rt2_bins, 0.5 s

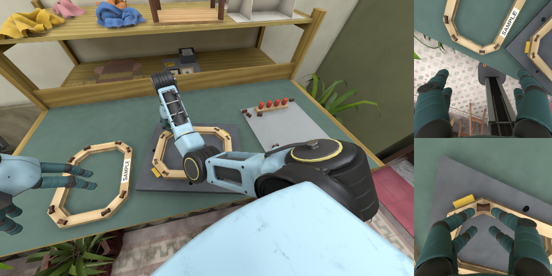R 559 -216 934, 0 -1 -100, -29 -96 1, 26, tips 19 -21 131, 19 21 131, -19 18 130, -19 -18 130. L 384 147 1107, 0 0 -100, 0 -100 0, 112, tips 19 66 131, 19 -66 131, -19 -66 131, -19 66 131. Base. Head -39 52. Camera 113 -46 1427, 48 -39 -79, -62 -78 0

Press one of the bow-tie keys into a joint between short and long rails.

0 128 127 130 128 128 128 216 128 131 129 128 125 129 128 124 129 128 132 129 128 128 128 128 128 128 0 128 128 128 128 128 128 128 128 128 128 128 128 128 128 128 128 128
